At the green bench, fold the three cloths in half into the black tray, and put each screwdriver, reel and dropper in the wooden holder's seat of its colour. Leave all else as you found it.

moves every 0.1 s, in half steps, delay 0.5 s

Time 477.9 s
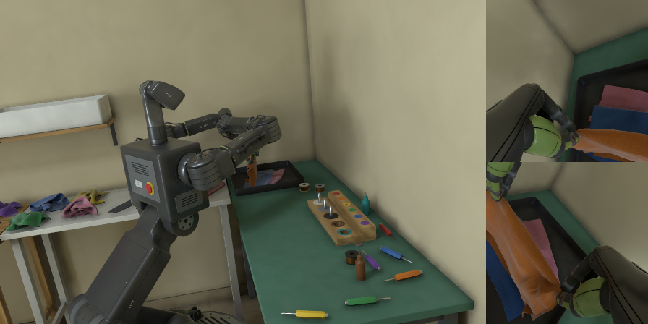C516 R494629690497600503590501544000t514539625i517552626m507545563r490543556l478542551e513577613 L496629742506600500418505442000t515464625i517450625m506455563r490457556l478458551e398593717

R528530498 L530530498
R528530498 L528530498502496500500
R526532498 L526532498
R524532498 L526532498500498500500
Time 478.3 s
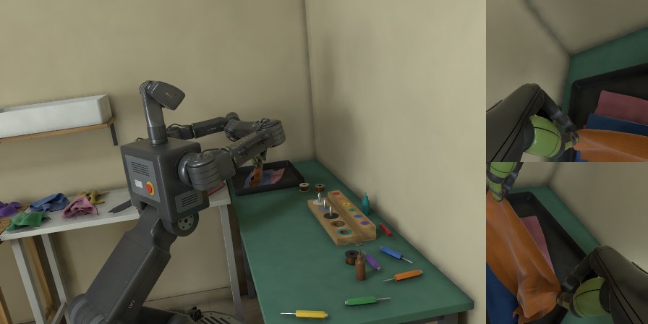C516 R501635690497600503590501544000t514539625i517552626m507545563r490543556l478542551e516581610 L504635742507600500419505442000t515464625i517450625m506455563r490457556l478458551e406595715

R522534498 L524532498500498500500
R520532498 L520530498
R516526498 L516526498
R512518498 L512518498
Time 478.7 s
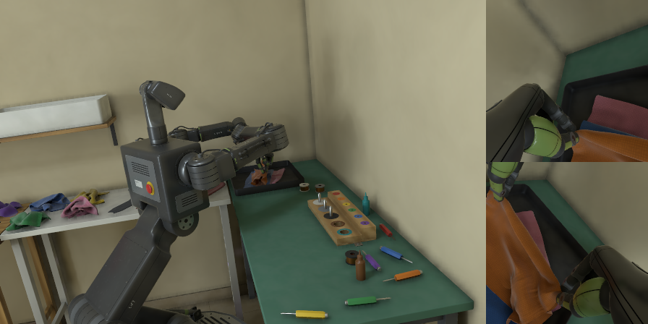C516 R507642690497600503590501544000t514539625i517552626m507545563r490543556l478542551e518585609 L510642743506600500420505440000t515464625i517450625m506455563r490457556l478458551e413598713

R506510498 L506508498
R502502498 L502502496
hold
hold
